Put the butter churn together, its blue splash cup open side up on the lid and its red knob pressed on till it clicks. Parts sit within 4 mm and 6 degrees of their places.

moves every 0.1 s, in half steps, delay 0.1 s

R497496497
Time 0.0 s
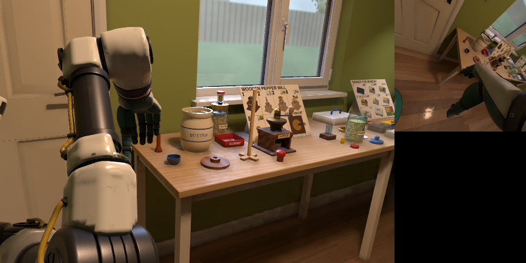C517 R467557397500600500499500600096t515488623i521606624m504606625r487607622l472604602e474560312

Rm500498500
Ri498500500m500481499r500489501l500498501
Ri496500500m500456485r500458494l502476507
Ri495500500m502445462r502437467l506446496
Rm502460457r503450448l507440468
Ri498500500m502483470l505462455
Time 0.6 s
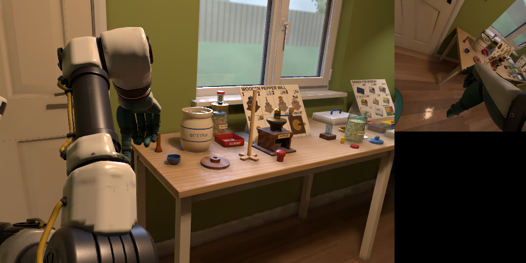C517 R467557397500600500499500600076t515488623i517605624m505552599r489549602l476561605e474560312

Rl501489465
Rm500499494l500500486
Rm500500495r500501495l500501494
R498492498
R499482496e512492501
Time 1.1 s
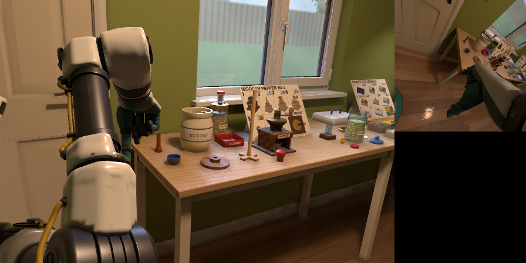C517 R467557397500600500499500600072t515488623i515605624m506543575r490540568l478538561e474560312

R497468493502500500500e517478496
R498454491e524464493
R498446491502500498500e520450492
R497438495e512436490
R497436497e510432490
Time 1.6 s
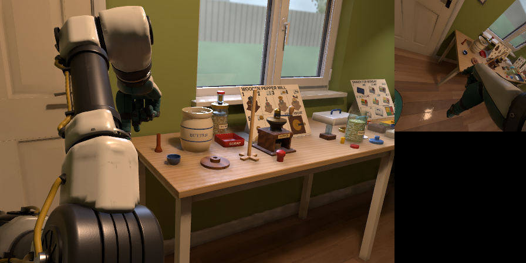C517 R467548396500600501499499600072t515488623i515606624m506543574r490540566l479539560e475553310

R496442499e520440494
R496450499e529450498
R498448500e525448497
R498448500e525450499
R496450499e525452499
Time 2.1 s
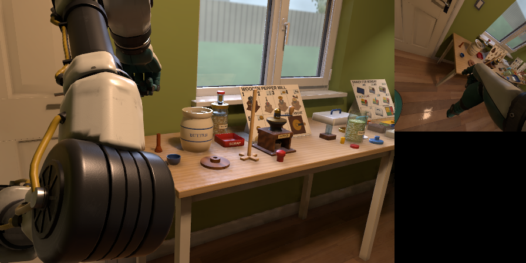C517 R467535395500600501499499600072t515488623i515606624m506543574r490540566l479539560e478537308

R496450499e525452499
R496450499e522452501
R496450501e522452501
R496448501e520448500
R496448501e520450502
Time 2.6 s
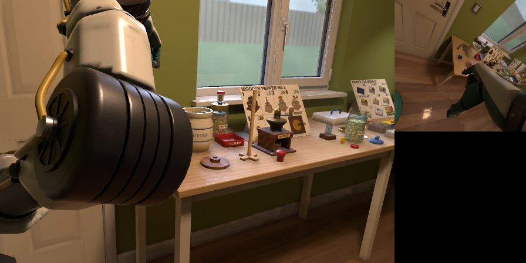C517 R467524396500600501499499600072t515488623i515606624m506543574r490540566l479539560e481523306

R498448502e518448502
R497452503e518450504
R497454505e516450503
R495458505498500500500e521458507
R497466503e535474516
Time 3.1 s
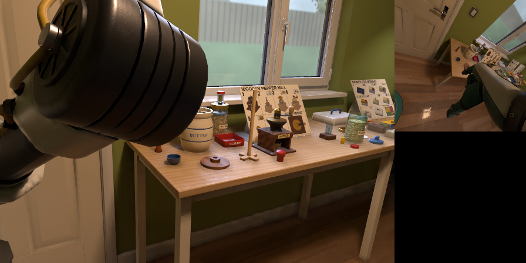C517 R467513396500600501499499600072t515488623i515606624m506543574r490540566l479539560e483509305

R497480503e533490517
hold
hold
R495494503500500500500
hold
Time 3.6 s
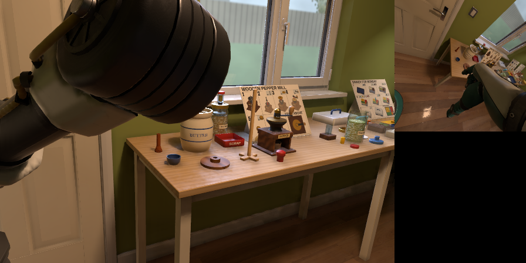C517 R467510397500600500499500600072t515488623i515606624m506543574r490540566l479539560e487504307

hold
hold
B504496500
B511487501
B519477503
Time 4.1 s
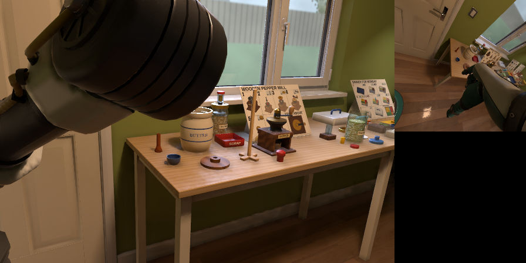C517 R467509397500600500499500600072t515488623i515606624m506543574r490540566l479539560e487503307

B527467504
B534460505
B540454505
B542451505
B543450505
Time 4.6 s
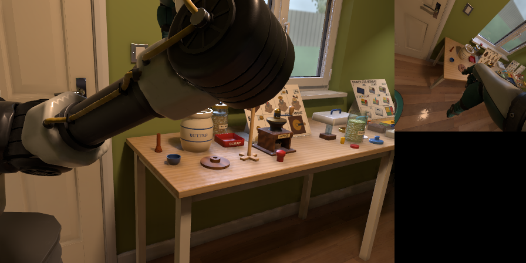C517 R487510416500600500497500600072t515488623i515606624m506543574r490540566l479539560e505504325

B543450506
B540454506
B535459505
B530465504
B523474503
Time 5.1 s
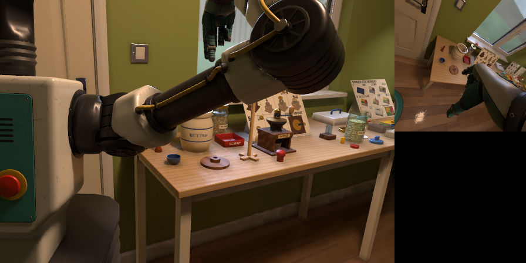C517 R508510439500600500496500600072t515488623i515606624m506543574r490540566l479539560e528503347

R492492492 B515483502
hold
hold
hold
hold
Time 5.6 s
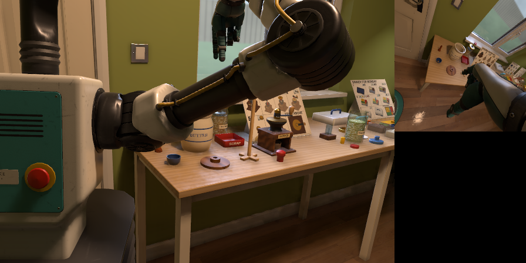C517 R513510444500600500495500600072t515488623i515606624m506543574r490540566l479539560e535503354

hold
hold
hold
hold
hold
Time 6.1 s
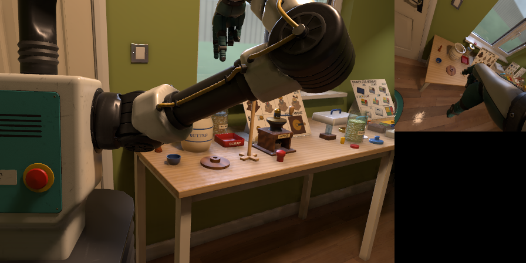C517 R513510445500600500495500600072t515488623i515606624m506543574r490540566l479539560e536504355

R498496502
R502496511502502502500
R505494522503506503500
R513492536505510505500
R518490549507514508500
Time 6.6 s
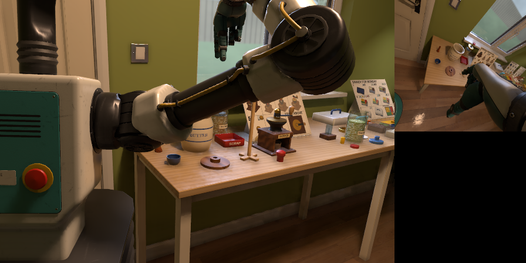C517 R514510447499600501497499600072t515488623i515606624m506543574r490540566l479539560e538504357

R525492565508518510500
R532494579511522515500
R538498590513528517500
R545504602514532519500
R550512609516536522500
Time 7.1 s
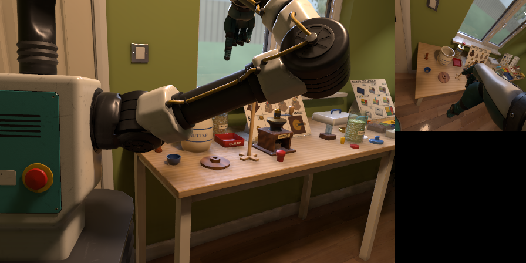C517 R522509465488599510516492598072t515488623i515606624m506543574r490540566l479539560e544507369

R554522616517538526500
R558534619516540528500
R564548620516544530500
R563560616516546530500
R566574611514548532500
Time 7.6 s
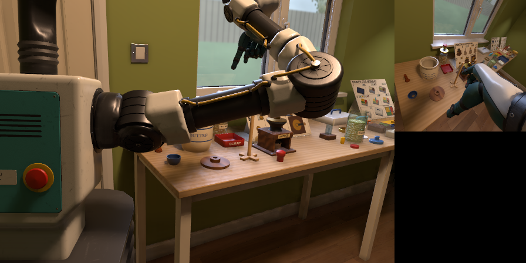C517 R536518493472592529549488587072t515488623i515606624m506543574r490540566l479539560e551519388

R566588600514548530500
R565598588512548527500e503612568
R559608578512546527500e493610558
R558610564509546524500
R548612550508542520500
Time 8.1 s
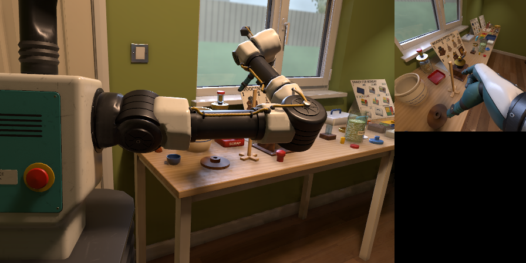C517 R552541516466580549579497561072t515488623i515606624m506543574r490540566l479539560e553542404

R543608536506538518500
R537602527505534515500
R531590515506530511500
R523576509504524509500
R516560503503520505500
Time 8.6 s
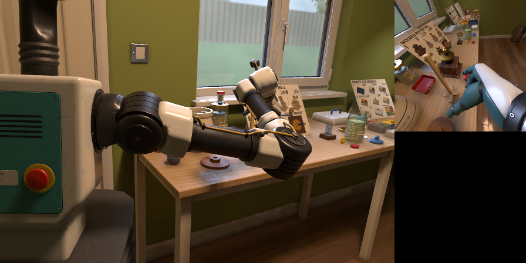C517 R562566524471573562593507536072t515488623i515606624m506543574r490540566l479539560e550561410

R510542500501514504500
R504522499
R500506498
hold
hold
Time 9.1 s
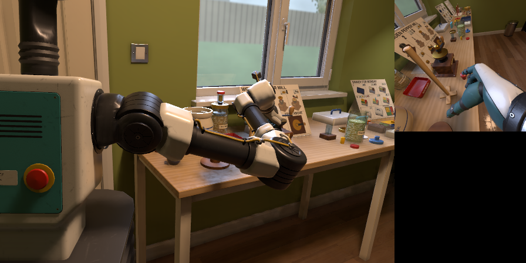C517 R564574525474572564595509528072t515488623i515606624m506543574r490540566l479539560e548567410

hold
hold
hold
R497492497
R495490495
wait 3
R499484506502504498500t500502501i500498501
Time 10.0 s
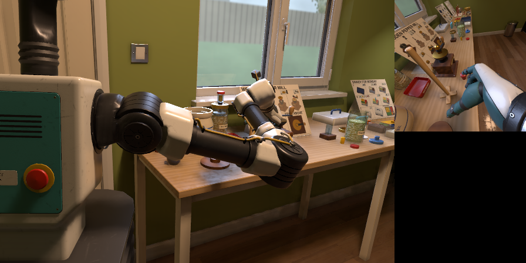C517 R564573524474572564595509529072t515488623i515606624m506543574r490540566l479539560e549566409

R497470514505506497500t500512501i500489501
R494448525510510494500i500488501
R495432532512512492500t500513501i500487500
R494424538512514492500i500488500
R491432539512512492500t500506498i500486500
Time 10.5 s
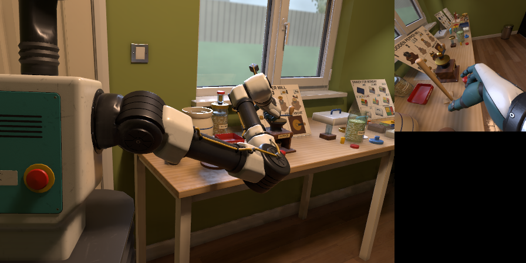C517 R564565529480569569597505524052t515501626i515592625m506543574r490540566l479539560e540576422

R489452539t500509499i500487500
R491474533t500511500i500489500
R494488519500502498500t500512500i500495500
R496494507t500500501i500499500
Rt500508499i500490498m500500499r500500498l500501499
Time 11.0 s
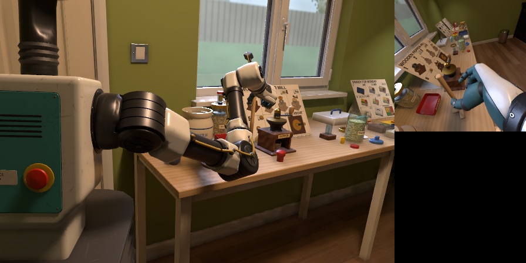C517 R563555538486566573598501519029t515515624i516574625m506543574r490540566l479539560e528579440

Rt500503500i500498500m500501500r500500499l500501500
Rt500505500m500500501r500500501
R498496502t500507499i500496500m500500501r500500501l501500500
R497498514t500501500i500501500
R496500526t499500500
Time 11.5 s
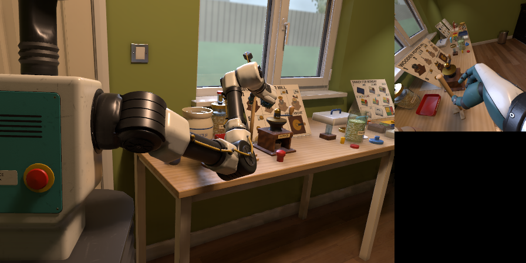C517 R563555538487566574598500518021t515521624i516570625m506543574r490540566l479539560e527579440

R494504536t500498500
R491504539i499502500
R492502537502500500500
R493500531
hold
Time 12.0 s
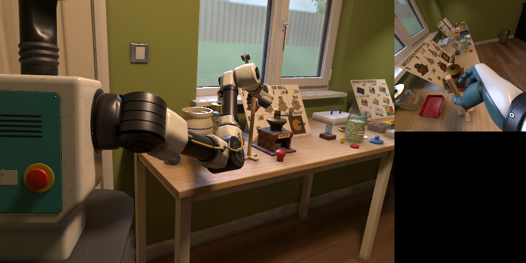C517 R562557547486566573598500518022t515521624i515572625m506543574r490540566l479539559e520578449

hold
R498494498
hold
Rt500502500i500499500
Rt500504500i500496500
hold
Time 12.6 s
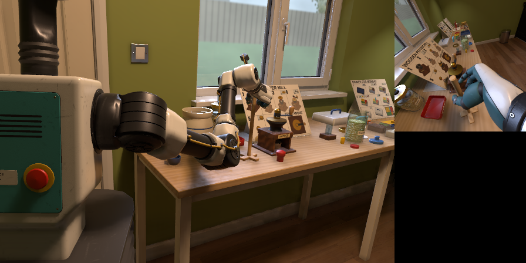C517 R561557549486566574598500518022t515521624i515572625m506543574r490540566l479539559e518577451

Rt500504500i500496500
Ri500496500
Rt500503500i500496500
Rt500503500i500496500
Rt500503500i500496500
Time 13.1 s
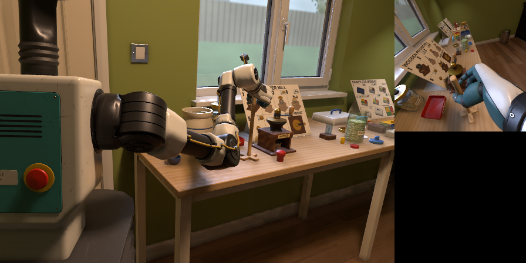C517 R561557549486566574598500518013t515527624i515567625m506543574r490540566l479539559e518577451

Rt500503500i500496500
Rt499498500i500496500
Ri500496500
Ri500495500
Rt500499500i500495500
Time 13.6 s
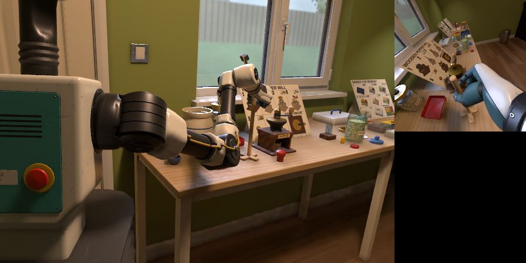C517 R561557549486566574598500518009t515528624i516561625m506543574r490540566l479539559e518577451

Ri500495500
Ri500495500
Ri501495500
Rt501504500i501497499
Rt501509498i501493497m500500497r500500497l500500498
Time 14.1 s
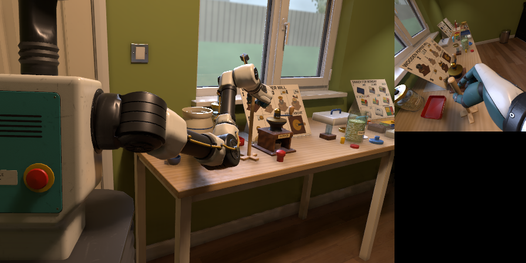C517 R561557549486566574598500518008t515526624i516555626m506543574r490540566l479539559e518577451

Rt501511498
Rt500511498i501491497m500500497r500500497l500500497
Rm500500497r500500497
Rt501509498m500500497r500500497l501501498
Ri502490496m500500497r500500497l501501498
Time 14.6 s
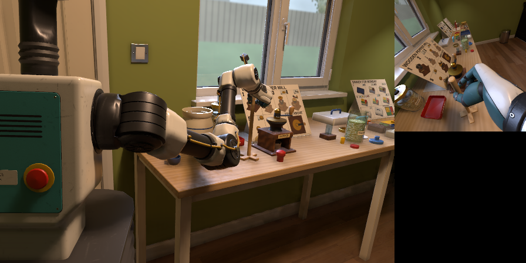C517 R561557549486566574598500518005t515529624i516555626m506544571r490540562l479539556e518577451

hold
Rm500500497r500500497l500500498
R498490498
R498482498i501490497m500500497r500501498l500500498
R497468497
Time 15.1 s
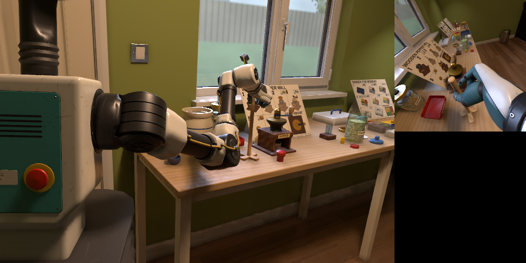C517 R561557549486566574598500518006t515529624i517555626m506544566r491540558l479540553e518577451

R491456496m500501498r499501499l500501498
R484438497
R474424496500498500500m500501498r499501499
R466410495500494500500
R456404494500492500500
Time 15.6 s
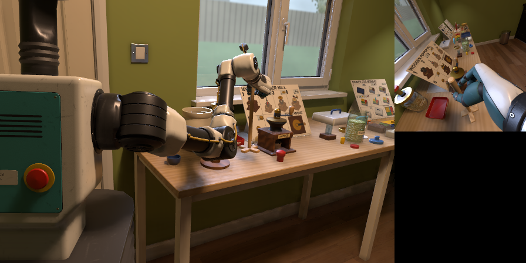C517 R559546549486566574598500519006t515529624i516555626m506545563r490541557l478541551e515571456

R446398492500490500500r500502499
R438400493500490500500
R434398494500490500500
R432400493500490500500
R431404495500490500500
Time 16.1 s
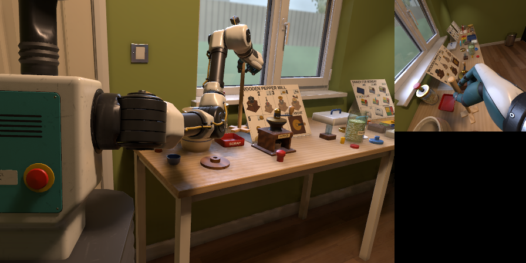C517 R547524548480566573597500526006t515529624i516555626m506545563r490543556l478541551e507557465

R431410499500490498500
R431418507500490498500
R431430516500490500500
R432444528500488500500
R434462541500488500500
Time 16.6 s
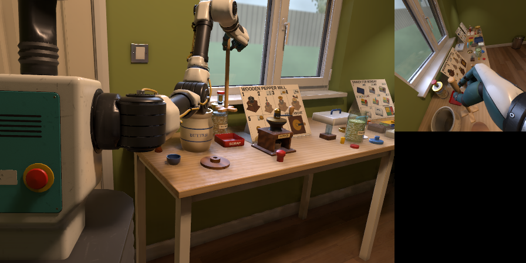C517 R530504549475566571594500534006t515529624i516555626m506545563r490543556l478541551e495540471

R433480553502486500500
R435496564502486500500
R437508570502486500500
R442516569500488500500
R449524563502488500500
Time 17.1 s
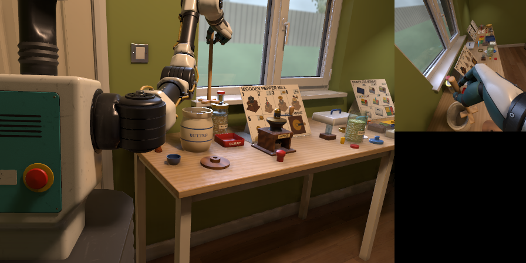C517 R515500563467566567590500544006t515529624i516555626m506545563r490543556l478541551e485531473

R460528551502490500500
R471526537
R481520522
R488512510
R492508500
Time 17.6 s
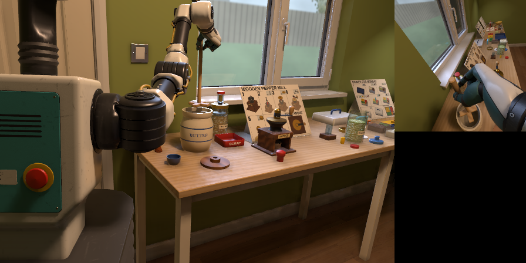C517 R506507575462566565587501550006t515529624i516555626m506545563r490543556l478541551e481528473

R497502497
hold
hold
hold
hold
